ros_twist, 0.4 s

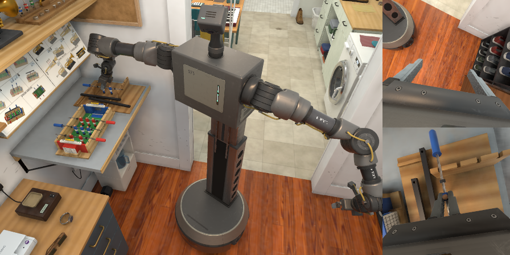R 120 -846 1020, 18 -38 -91, -90 -44 0, 11. L -67 710 903, -41 -17 -90, -54 84 9, 110. Base. Camera 893 562 2074, -55 -46 -70, -63 78 -2

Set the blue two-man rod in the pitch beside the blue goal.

right_twist: {linear: {x: 0.037, y: 0.024, z: 0.172}, angular: {x: 0.00, y: 0.00, z: 0.02}}
right_gripper: {position: 0.000}
left_twist: {linear: {x: 0.000, y: 0.000, z: 0.000}, angular: {x: 0.00, y: 0.00, z: 0.00}}
left_gripper: {position: 0.110}
cmd_vel: {linear: {x: 0.000, y: 0.000}, angular: {z: 0.000}}
